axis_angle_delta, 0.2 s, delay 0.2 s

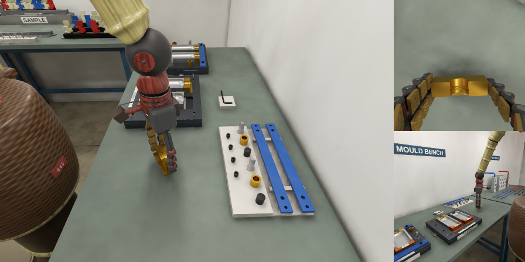R 507 30 60, -1 0 -100, 56 -83 0, 83. Camera 629 -334 481, -7 74 -67, 100 9 -1

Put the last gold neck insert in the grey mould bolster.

position: 0.2 4.0 4.5; rotation: 0.00 0.00 1.00 21.1; gripper: 7.4
